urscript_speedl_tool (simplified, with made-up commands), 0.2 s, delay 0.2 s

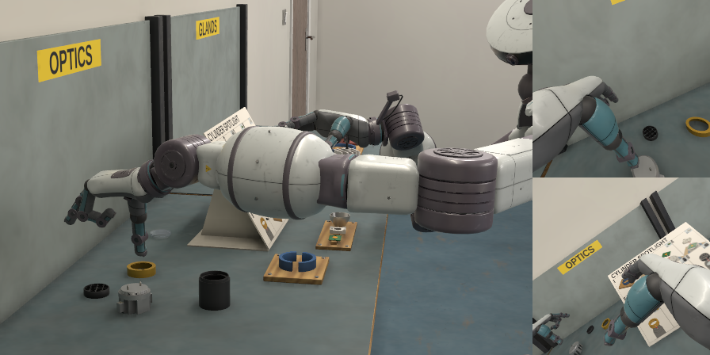R 78 355 1906, -72 31 -63, -69 -21 69, 119, tips 21 -14 152, 30 130 154, 6 130 155. L -290 452 1522, -27 91 31, 92 34 -20, 85, tips 21 14 152, 22 -129 152, 9 -54 93. Base. Camera 600, 0 22 97, 100 -1 0

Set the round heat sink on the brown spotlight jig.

right: speedl(in_tool([0.000, 0.000, 0.000, 0.00, 0.00, 0.00]), a=5)
right: rq_move(0)
right: set_thumb([0.000, 0.000, 0.000])
right: set_index([0.000, 0.000, 0.000])
right: set_middle([0.000, 0.000, 0.000])
left: speedl(in_tool([0.024, 0.020, 0.031, -0.19, 0.15, -0.16]), a=5)
left: rq_move(72)
left: set_thumb([0.000, 0.000, 0.000])
left: set_index([0.000, 0.000, 0.000])
left: set_middle([0.000, 0.000, 0.000])
set_base([0.000, 0.000, 0.00])
